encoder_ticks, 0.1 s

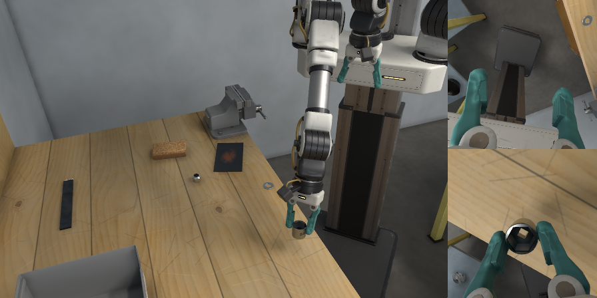R joints -22 74 -6 62 -5 25 27, 613 -14 73, 35 -1 -94, -3 -100 0, 31. L joints -25 2 4 125 0 53 29, 340 28 330, 0 0 -100, 0 -100 0, 72. Torso joints 845. Camera 1264 187 742, -71 -43 -55, -48 88 -6
1794,2890,1980,2756,1996,2331,2357,31,1762,2072,2089,3467,2046,2654,2376,72,845

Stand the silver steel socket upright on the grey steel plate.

1798,2803,1956,2938,2001,2246,2378,21,1763,2073,2089,3466,2046,2653,2376,72,845
